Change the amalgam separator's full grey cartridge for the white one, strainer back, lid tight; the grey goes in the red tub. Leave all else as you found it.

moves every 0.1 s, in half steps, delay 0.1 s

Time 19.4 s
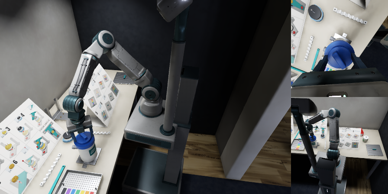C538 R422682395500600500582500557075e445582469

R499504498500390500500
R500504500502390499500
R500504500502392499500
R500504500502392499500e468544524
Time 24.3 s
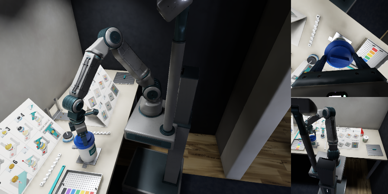C538 R422682395500600500531500405087e460571453

R500502500499612498500
R500502500500610500500
R501502497500610500500
R501502497498612501500
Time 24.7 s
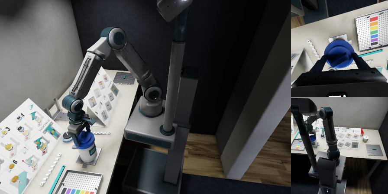C538 R422682395500600500453500412087e465568448

R500502500500612500500e518492484
R500500500500610500500
R500502500500610500500
R502502499500612500500
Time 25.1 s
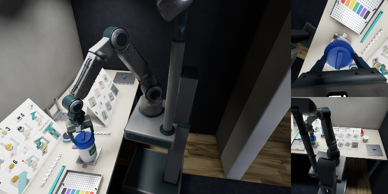C538 R421682395500600500407500463087e468568445

R502502499500608500500
R499502498500590500500
R500502500500566500500
R500502500500536500500
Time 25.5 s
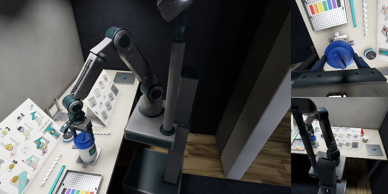C538 R421682395501600500407500537087e472567440

hold
R500502500500502500500
R502502499500500500460
R502502499500500500460
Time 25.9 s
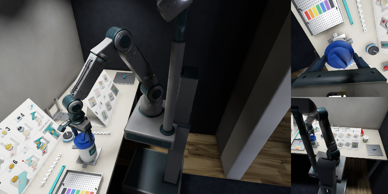C538 R422682395501600500410500543075e472567439

R499502498500500500460
R500502500500500500490
R500502500500500500490
R500502500500500500490
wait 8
R500502500500476500500
R500500500500448500500
